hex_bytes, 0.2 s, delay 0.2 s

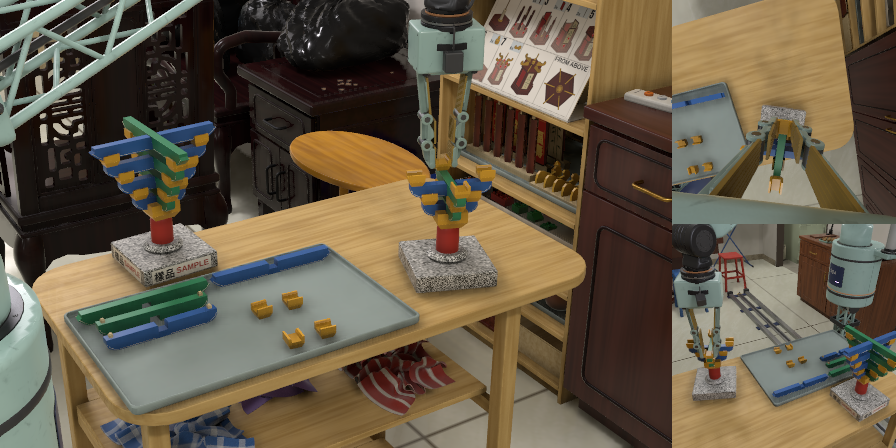R 189 709 1797, 0 100 0, 99 0 16, 27. Base. Camera 923, 0 43 90, 100 1 0

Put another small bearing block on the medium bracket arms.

7F87FF7FF800800800C26800800800
